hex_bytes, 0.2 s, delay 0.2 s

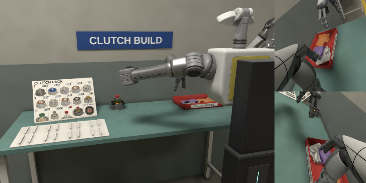R 601 362 1591, 0 100 0, -92 0 39, 104, tips 9 -10 133, 26 112 135, 7 113 136, -11 43 71. L 312 361 1508, 0 100 0, -62 0 -78, 104, tips 9 10 133, 25 -109 136, 7 -113 135, -11 -43 71. Base. Camera 564, 0 25 97, 100 0 0

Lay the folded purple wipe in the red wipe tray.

done
